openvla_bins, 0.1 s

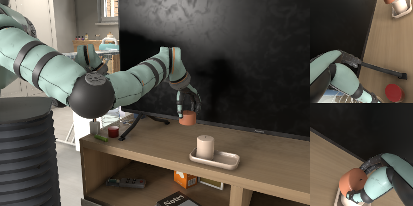R 106 34 841, 0 97 25, 76 -16 63, 46, tips 13 11 104, 18 70 106, 3 69 105. L -151 -8 1004, 0 97 25, -95 7 -29, 81, tips 13 10 103, 18 -89 104, 3 -89 105. Camera 390, 0 -97 -25

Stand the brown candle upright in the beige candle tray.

143 126 119 128 128 128 97 128 128 128 128 128 128 128 128 128 128 128 128 128 128 128 255 128 128 128 128 128 128 128 128 128
